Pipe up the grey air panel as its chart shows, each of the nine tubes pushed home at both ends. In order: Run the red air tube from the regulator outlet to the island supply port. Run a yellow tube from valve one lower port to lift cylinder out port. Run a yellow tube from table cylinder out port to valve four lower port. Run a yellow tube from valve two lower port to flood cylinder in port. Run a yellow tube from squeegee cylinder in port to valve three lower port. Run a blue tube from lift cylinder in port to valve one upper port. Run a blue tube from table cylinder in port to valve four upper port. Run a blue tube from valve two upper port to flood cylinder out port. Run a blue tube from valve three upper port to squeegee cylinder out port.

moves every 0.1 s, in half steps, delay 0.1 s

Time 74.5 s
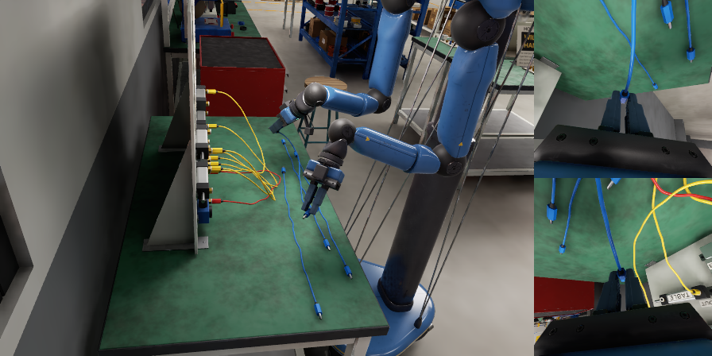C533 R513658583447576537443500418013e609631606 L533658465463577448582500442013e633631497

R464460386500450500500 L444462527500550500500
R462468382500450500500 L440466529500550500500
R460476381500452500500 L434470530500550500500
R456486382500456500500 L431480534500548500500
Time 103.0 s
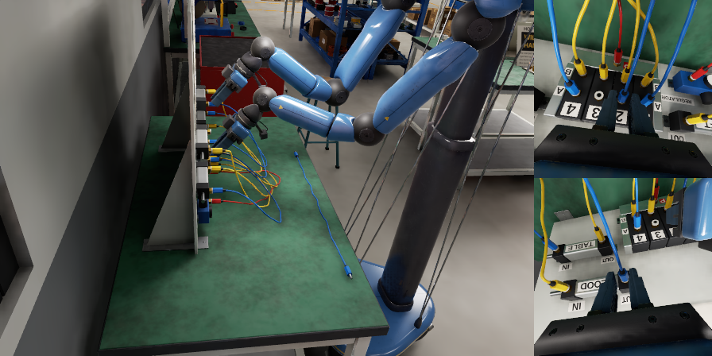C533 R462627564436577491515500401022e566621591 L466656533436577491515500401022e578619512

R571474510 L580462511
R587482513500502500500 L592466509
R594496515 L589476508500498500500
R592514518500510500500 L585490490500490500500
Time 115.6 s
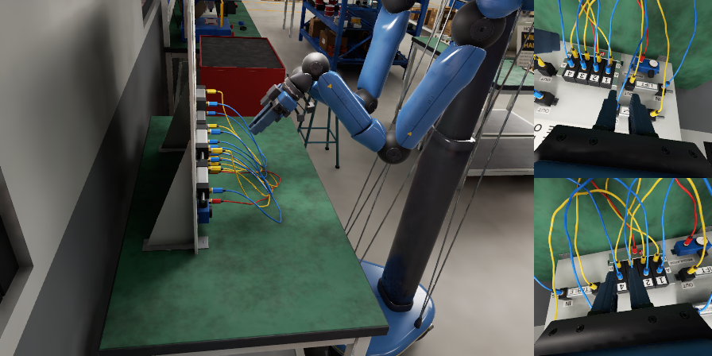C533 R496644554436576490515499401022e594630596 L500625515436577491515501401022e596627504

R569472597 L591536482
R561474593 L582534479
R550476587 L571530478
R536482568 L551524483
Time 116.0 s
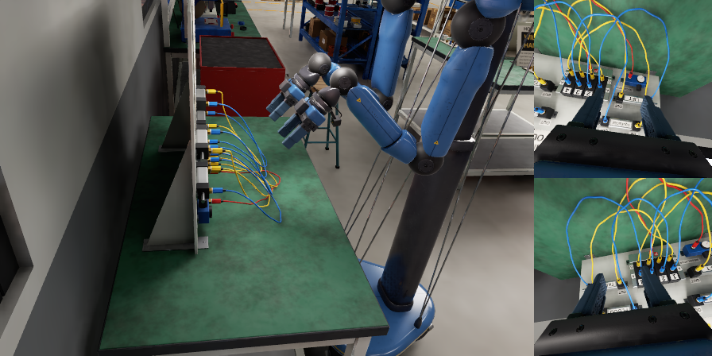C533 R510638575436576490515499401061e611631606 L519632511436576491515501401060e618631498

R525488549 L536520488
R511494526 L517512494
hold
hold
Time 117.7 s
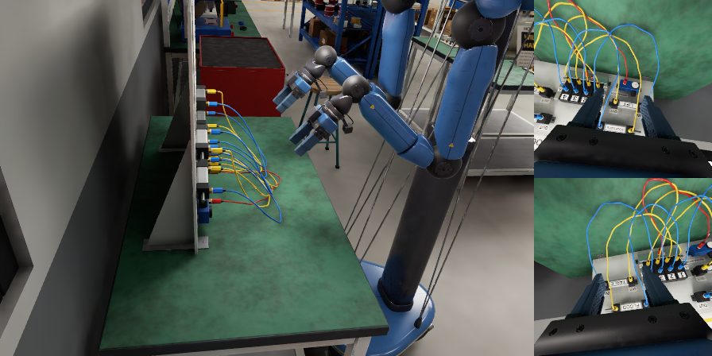C533 R515636584436577490515500401060e619630607 L526635509436577491515501401060e629631495

done
